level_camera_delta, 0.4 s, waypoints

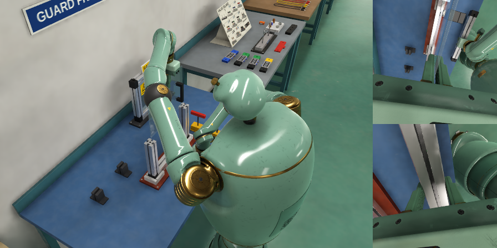R 70 1149 993, 1 100 0, 87 -1 -50, 40. L -89 743 1107, -1 100 1, 88 1 -48, 5. Base. Camera 1201, 0 66 75, 100 1 0

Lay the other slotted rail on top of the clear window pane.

R500464499500500500490 L501499499500500500495 B500500500
